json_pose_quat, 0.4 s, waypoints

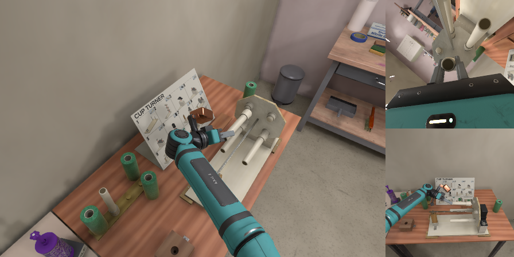R 409 -632 250, -63 -70 -33, 61 -19 -77, 26. Base. Camera 373 -38 948, 19 -63 -76, -95 -31 2
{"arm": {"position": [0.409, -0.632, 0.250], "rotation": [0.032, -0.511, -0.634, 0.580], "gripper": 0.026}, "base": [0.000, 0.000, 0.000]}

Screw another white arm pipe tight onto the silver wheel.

{"arm": {"position": [0.415, -0.631, 0.247], "rotation": [0.031, -0.511, -0.633, 0.581], "gripper": 0.000}}
